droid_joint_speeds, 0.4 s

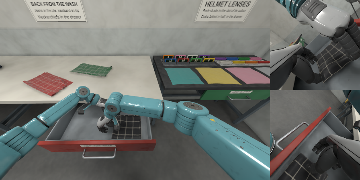R joints 77 -5 -86 76 69 -68 -11, 429 134 762, 0 -25 -97, 0 97 -25, 46, tips 15 17 124, 21 77 125, 4 77 125. L joints 57 34 -50 76 100 -69 -71, 533 133 762, 0 -25 -97, 0 97 -25, 46, tips 15 -16 125, 21 -77 125, 4 -77 125. Torso joints 215. Base. Head 0 42. Camera 191 0 1275, 74 0 -67, 0 -100 0

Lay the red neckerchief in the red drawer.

[0.08, 0.19, 0.04, 0.29, 0.11, 0.23, 0.06, 0.48, 0.000, -0.003, 0.000, 0.000, 0.003, 0.000, 0.000, 0.003, 0.000, 0.22, 0.08, -0.12, 0.25, -0.23, -0.13, 0.43, 0.49, 0.000, 0.003, 0.000, 0.000, -0.003, 0.000, 0.000, -0.003, 0.000, 0.003, 0.000, 0.000, 0.000, 0.00, 0.00]
